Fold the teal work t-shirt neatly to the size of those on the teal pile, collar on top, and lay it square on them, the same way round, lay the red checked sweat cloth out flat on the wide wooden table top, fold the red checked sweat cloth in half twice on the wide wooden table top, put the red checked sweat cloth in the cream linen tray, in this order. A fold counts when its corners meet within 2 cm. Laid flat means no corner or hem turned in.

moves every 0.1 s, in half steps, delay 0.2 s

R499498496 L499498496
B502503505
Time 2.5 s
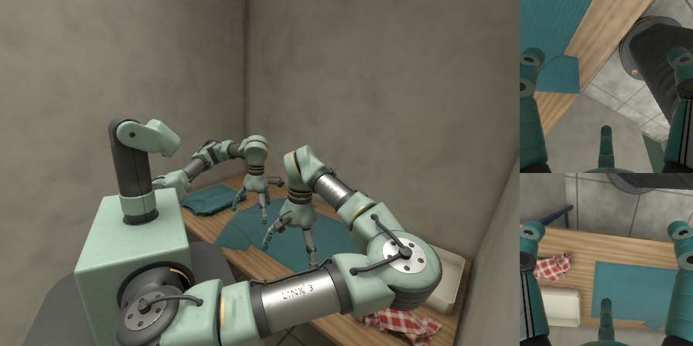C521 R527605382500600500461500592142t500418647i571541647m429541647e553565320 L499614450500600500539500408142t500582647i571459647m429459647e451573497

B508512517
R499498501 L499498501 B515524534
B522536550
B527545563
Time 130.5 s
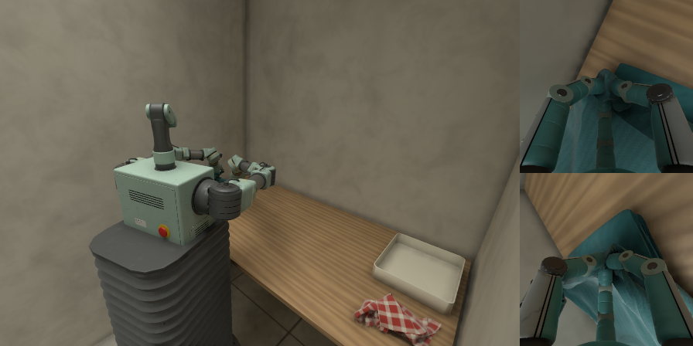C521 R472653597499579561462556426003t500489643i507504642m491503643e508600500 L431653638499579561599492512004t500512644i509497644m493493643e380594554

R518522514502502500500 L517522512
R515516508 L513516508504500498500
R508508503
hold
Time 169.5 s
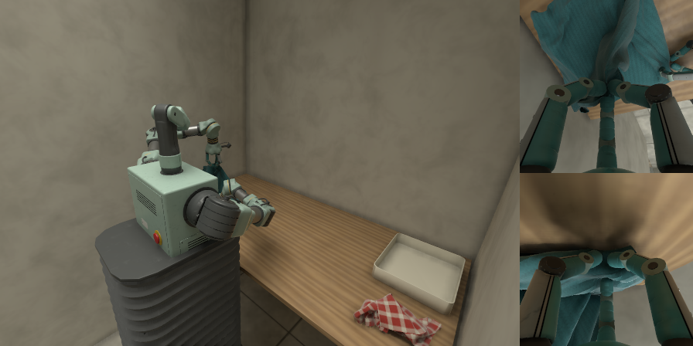C521 R443674551460582540410472467019t500488644i506504643m472517646e506628468 L438618588500598521576514437002t500511644i508496642m493497642e371570554

Rt500506497i492495495m516491495
Rt500498501i503500502m504498500
Rt500505498i495496497m513493497
Rt500498501i503500502m503498500
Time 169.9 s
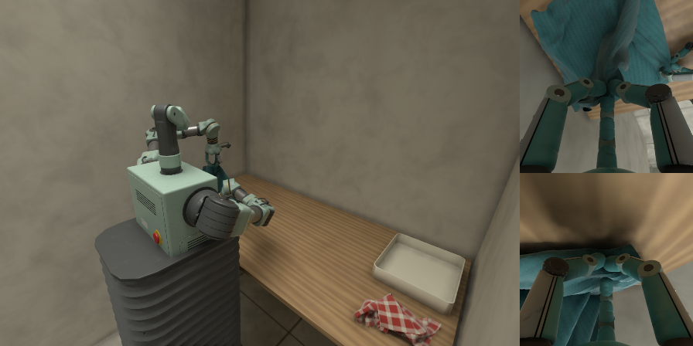C521 R443674551460582540410472467013t500491643i502503642m473515645e505628468 L437618588500598521576514437002t500511644i508496642m493497642e371570554

Rt500507497i492494495m515491496
Rt500516490i482488485m526485488
Rt500519487i479486480m531482484
R503512495t500500501i502497501m505497499
Rt500506497i497492497m514493495
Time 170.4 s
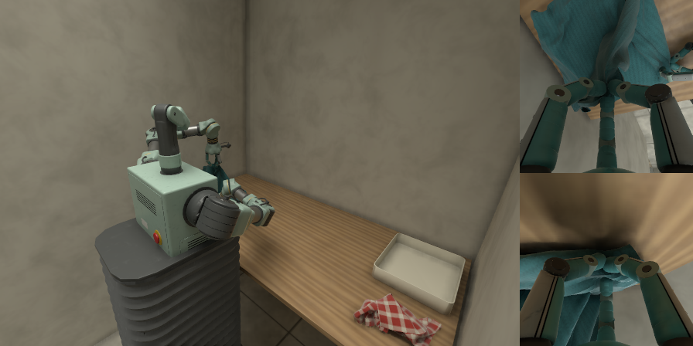C521 R443674551460582540410472467011t500492643i499503641m474515645e505628468 L437618588500598521576514437002t500511644i508496642m493497642e371570554

Rt500495503i513500508m503500501
Rt500503498i505496502m513493497
Rt500509495i499493497m521488492
Rt500499501i510501506m503498500
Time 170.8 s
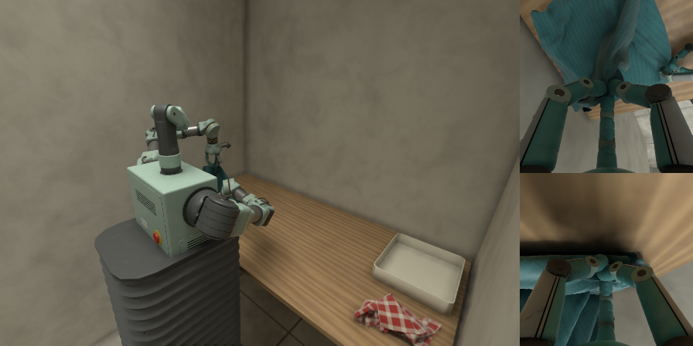C521 R443674551460582540410472467015t500493643i491501637m474515644e505628469 L437618588500598521576514437002t500511644i508496642m493497642e371570554

Rt500504498i505497503m510494497
Rt500509495i499493498m516491494
Rt500515491i491490492m525486489
R502512498t500495503i516504509m498501502
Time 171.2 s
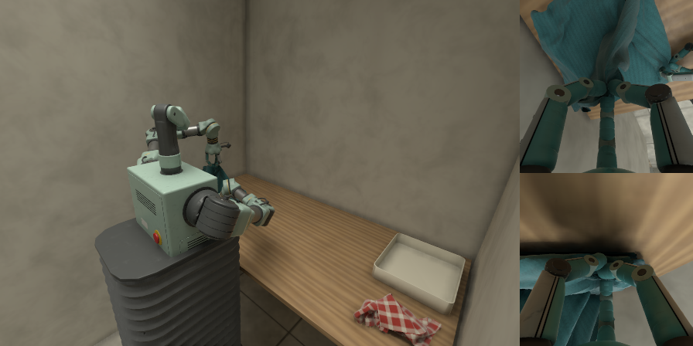C521 R443674551460583540410472467015t500492644i493501638m473515645e505628468 L437618588500598521576514437002t500511644i508496642m493497642e371570554

Rt500504499i505496503m511494498
Rt500512493i496491495m522487491
Rt500522485i485487484m531482483
Rt500521485i486486484m531482482
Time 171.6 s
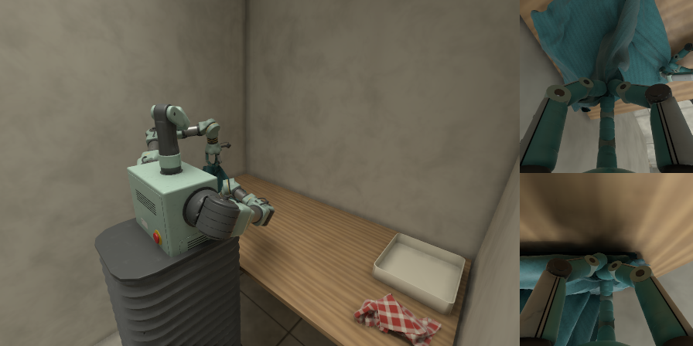C521 R443674551460583540410472467015t500491645i492500638m474515645e505628469 L437618588500598521576514437002t500511644i508496642m493497642e371570554

R505516495t500517488i492489490
Rt500512493i500493499m527485485
R508518492
Ri500493499
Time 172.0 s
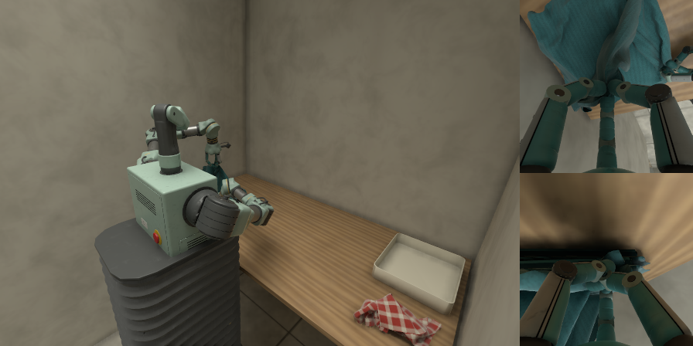C521 R442674552460582540410472467015t500503638i478494627m482510642e504628469 L437618588500598521576514437002t500511644i508496642m493497642e371570554

Rt500512492i498492497m525485485
Rt500512492i497492497m526485485
Rt500513492m526484485
Rt500513491i498493497m527483484
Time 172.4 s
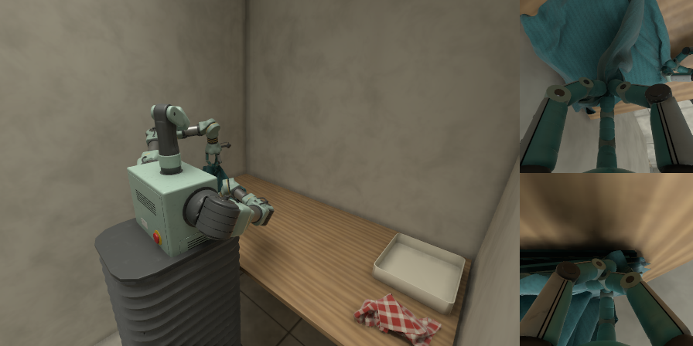C521 R442674552460582540410472467017t500505639i477493628m483511642e504628469 L437618588500598521576514437002t500511644i508496642m493497642e371570554

Rt500513491
Rt500513492i501496500m528482483
Rt500511493
Ri502496500
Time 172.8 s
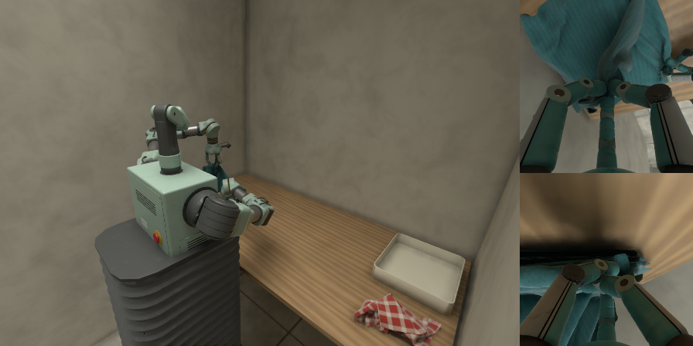C521 R442673552460582540410472467023t500509638i473489625m483511642e504628469 L437618588500598521576514437002t500511644i508496642m493497642e371570554

Rt500511492i502495499m529483482
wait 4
R505518495
R505508495
R505498495
R503488495
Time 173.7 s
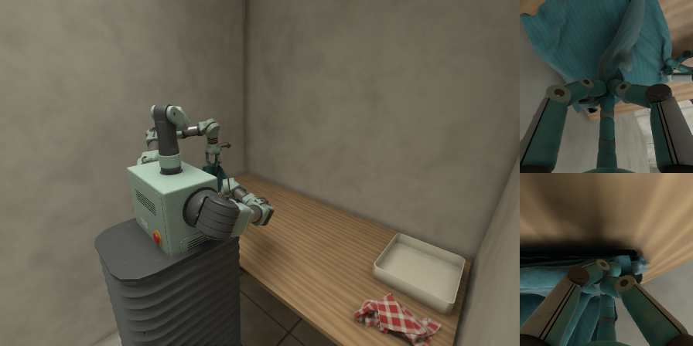C521 R442673551460582540410472467024t500511638i473490626m484511643e505628469 L437618588500598521576514437002t500511644i508496642m493497642e371570554

R503480495i502496500
R503482495t500502498i509500506m523487487
Rt500491505i524508516m513494497
R501490496t500479508i537515521m503502503
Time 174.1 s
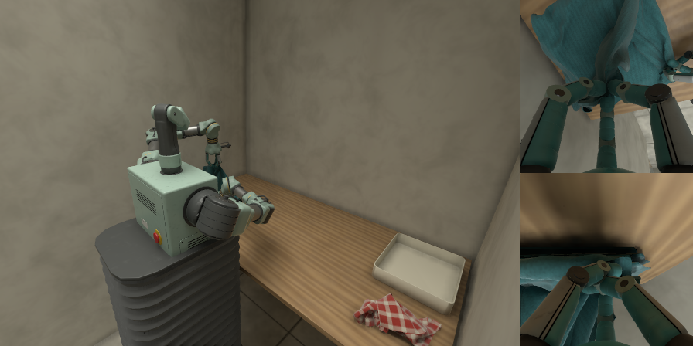C521 R443672551461583539409472468021t500512638i473491625m486505643e505626470 L437618588500598521576514437002t500511644i508496642m493497642e371570554

R499492496t500481508i532515521m507502503
R501492496t500476505i536517518m503508501
Rt500485504i535516517m510502499
R501494496t500490500i534515509m499502498
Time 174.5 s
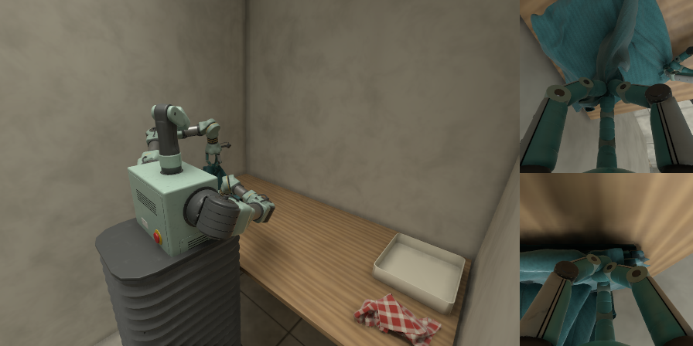C521 R443670551461584538409472468004t500494645i491497637m486506649e505625470 L437618588500598521576514437002t500511644i508496642m493497642e371570554

R501494496t500501500i506502501m499499499
R501494496t500496500i500501498m491503500
R501494496t500498500i495499498m493502500
R501494496t500494500i501502499m492504500
